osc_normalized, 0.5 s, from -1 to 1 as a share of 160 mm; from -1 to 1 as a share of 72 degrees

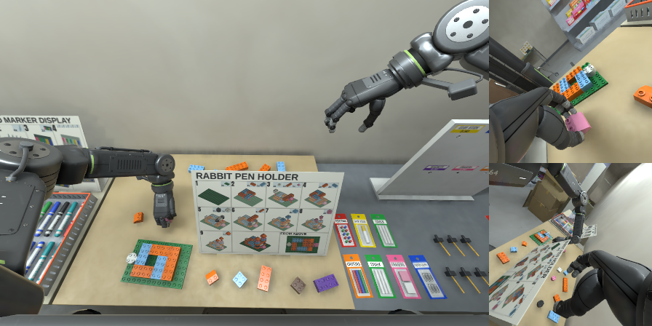R 450 -220 421, 0 1 -100, 7 100 1, 51, tips 13 7 105, 20 71 105, 6 71 105, -8 34 56, -18 33 50. L 403 267 55, 1 1 -100, 100 5 1, 27, tips 13 -18 105, 20 -58 105, 5 -57 106, -8 -35 48, -18 -34 44. Base. Head 0 52. Camera 130 -1 703, 62 0 -79, 0 -100 0

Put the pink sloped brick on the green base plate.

[0.000, 0.002, 0.000, 0.000, 0.000, 0.000, -0.27, 0.000, 0.000, 0.000, 0.000, 0.000, 0.000, 0.000, 0.000, 0.000, 0.000, 0.000, 0.000, 0.000, 0.000, 0.000, -0.165, -0.073, 0.113, -0.004, 0.003, 0.481, 0.73, 0.016, -0.105, -0.050, -0.007, 0.053, -0.019, 0.001, 0.044, -0.022, 0.000, -0.007, -0.004, 0.000, 0.000, 0.000, 0.000, 0.000, 0.000, 0.000, 0.000]
